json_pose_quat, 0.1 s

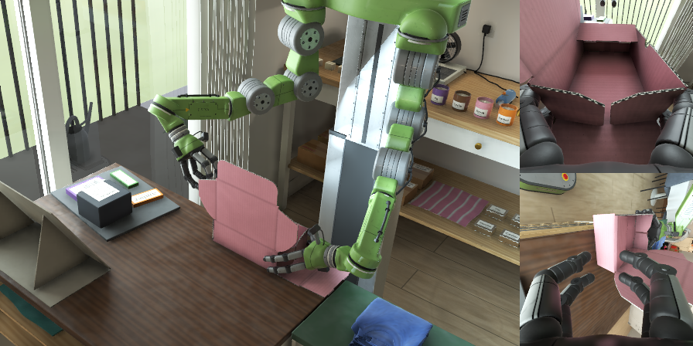R 497 -209 1014, 0 71 -71, 0 71 71, 38, tips 19 -28 146, 18 26 146, -18 26 146, -18 -26 146. L 498 86 910, 0 -94 -35, -100 0 0, 126, tips 18 82 137, 18 -85 138, -18 -79 141, -18 82 140. Base. Camera 1646 826 1968, -69 -51 -51, -62 79 5
{"right": {"position": [0.497, -0.209, 1.014], "rotation": [0.001, -0.001, -0.923, -0.384], "gripper": 0.038, "thumb": [0.019, -0.028, 0.146], "index": [0.018, 0.026, 0.146], "middle": [-0.018, 0.026, 0.146], "ring": [-0.018, -0.026, 0.146]}, "left": {"position": [0.498, 0.086, 0.910], "rotation": [0.403, 0.581, -0.581, 0.403], "gripper": 0.126, "thumb": [0.018, 0.082, 0.137], "index": [0.018, -0.085, 0.138], "middle": [-0.018, -0.079, 0.141], "ring": [-0.018, 0.082, 0.140]}, "base": [0.000, 0.000, 0.000]}

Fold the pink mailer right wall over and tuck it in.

{"right": {"position": [0.497, -0.208, 0.976], "rotation": [0.000, -0.001, -0.915, -0.403], "gripper": 0.039, "index": [0.018, 0.028, 0.147], "middle": [-0.018, 0.028, 0.147], "ring": [-0.018, -0.028, 0.147]}, "left": {"position": [0.497, 0.085, 0.908], "rotation": [0.401, 0.581, -0.584, 0.401], "thumb": [0.017, 0.069, 0.143], "index": [0.019, -0.057, 0.149], "middle": [-0.017, -0.032, 0.149], "ring": [-0.017, 0.031, 0.149]}}
